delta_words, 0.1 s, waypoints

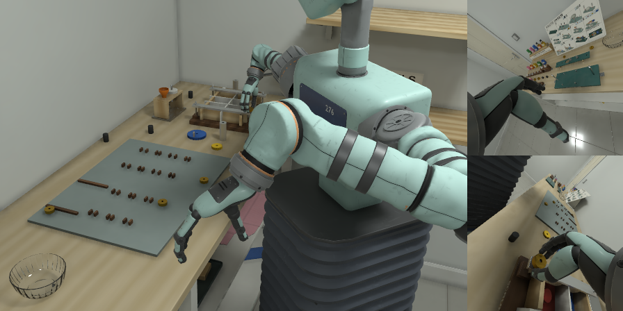R 72 737 1734, 1 100 -6, -57 -4 -82, 30, tips 12 18 105, 20 60 105, 5 61 105. L -23 466 585, 0 100 0, 91 0 42, 81, tips 13 10 103, 18 -89 104, 3 -90 105. Base. Camera 828, 1 48 88, 100 -2 0

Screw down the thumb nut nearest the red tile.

R right 1 tipaway 0 open 1t500500500i500500500m500499500 L right 1 near 1 tipaway 0 B500500500
